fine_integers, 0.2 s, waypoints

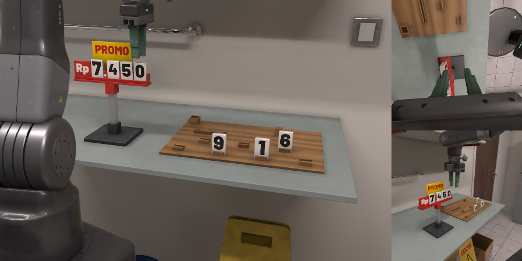R 509 134 257, 0 1 -100, -96 -28 0, 30. Camera -308 -535 419, 81 49 -34, 52 -85 2
50913,13369,25655,-25059,18891,75,2980

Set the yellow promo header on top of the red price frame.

46033,11894,25765,-25165,18782,-15,6151
